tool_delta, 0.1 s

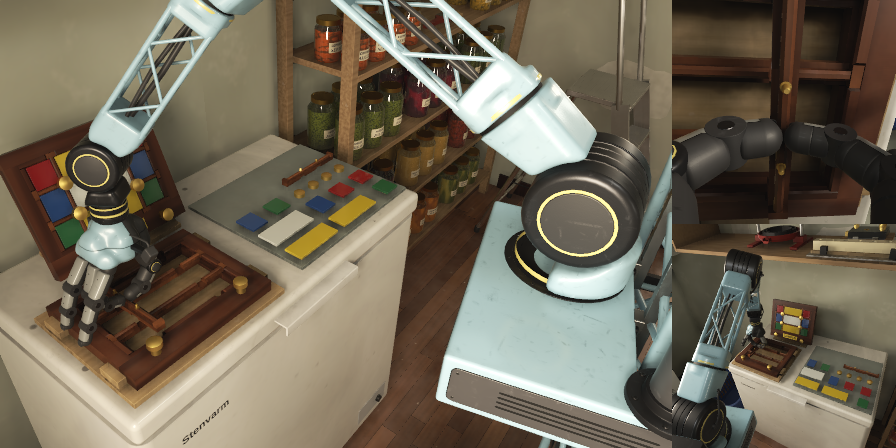R -353 733 760, -1 100 -10, -61 -8 -79, 1, tips 0 -14 158, 30 99 175, 0 10 160, -30 95 176. Base. Camera 1649, 2 58 81, 100 -4 0

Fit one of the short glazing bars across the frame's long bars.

R500499505500500500499t500507496i500500500m500491494r500500500 B500500500
